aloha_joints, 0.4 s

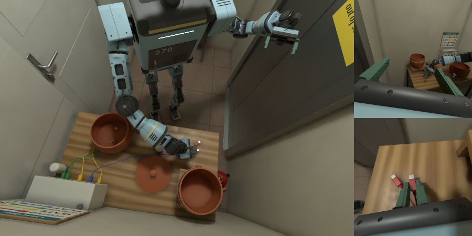R joints 71 15 -78 52 -82 44 -57, 587 -21 41, 16 63 -76, 97 -25 0, 15. L joints -1 48 60 121 122 -70 135, 342 435 484, 72 -69 -7, -69 -70 -19, 110. Torso joints 492. Base. Camera 725 -266 1103, -32 19 -93, 34 94 7
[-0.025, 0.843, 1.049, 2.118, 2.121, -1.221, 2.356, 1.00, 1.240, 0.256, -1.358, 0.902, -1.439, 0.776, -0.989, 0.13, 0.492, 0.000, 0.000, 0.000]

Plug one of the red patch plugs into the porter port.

[-0.026, 0.842, 1.048, 2.118, 2.120, -1.221, 2.356, 1.00, 1.365, 0.482, -1.458, 1.309, -1.691, 0.703, -0.347, 0.00, 0.492, 0.000, 0.000, 0.000]
